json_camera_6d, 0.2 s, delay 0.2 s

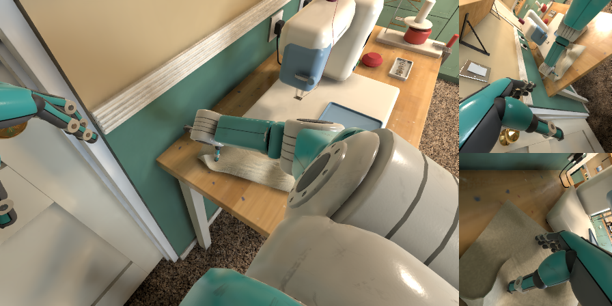R -11 -9 618, -4 65 76, 57 -61 55, 63, tips 10 -8 81, 14 70 82, 3 70 83, -8 70 80, -19 68 67. L -134 12 176, 0 61 79, -34 74 -58, 63, tips 10 8 81, 14 -69 82, 3 -70 83, -8 -70 80, -19 -69 68. Head -55 52. Camera 1256, 0 -61 -79
{"right": {"position": [-0.011, -0.009, 0.618], "rotation": [-0.819, -0.456, 0.348, 0.572, -0.608, 0.550], "gripper": 0.063, "thumb": [0.010, -0.008, 0.081], "index": [0.014, 0.070, 0.082], "middle": [0.003, 0.070, 0.083], "ring": [-0.008, 0.070, 0.080], "little": [-0.019, 0.068, 0.067]}, "left": {"position": [-0.134, 0.012, 0.176], "rotation": [0.940, 0.270, -0.208, -0.341, 0.741, -0.578], "gripper": 0.063, "thumb": [0.010, 0.008, 0.081], "index": [0.014, -0.069, 0.082], "middle": [0.003, -0.070, 0.083], "ring": [-0.008, -0.070, 0.080], "little": [-0.019, -0.069, 0.068]}, "head": [-0.960, 0.908]}

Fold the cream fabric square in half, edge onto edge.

{"right": {"position": [-0.007, -0.011, 0.614], "rotation": [-0.826, -0.446, 0.343, 0.562, -0.617, 0.550], "gripper": 0.063, "thumb": [0.010, -0.008, 0.081], "index": [0.014, 0.070, 0.082], "middle": [0.003, 0.070, 0.083], "ring": [-0.008, 0.070, 0.080], "little": [-0.019, 0.068, 0.067]}, "left": {"position": [-0.134, 0.012, 0.176], "rotation": [0.940, 0.271, -0.208, -0.341, 0.741, -0.578], "gripper": 0.063, "thumb": [0.010, 0.008, 0.081], "index": [0.014, -0.069, 0.082], "middle": [0.003, -0.070, 0.083], "ring": [-0.008, -0.070, 0.080], "little": [-0.019, -0.069, 0.068]}, "head": [-0.962, 0.905]}
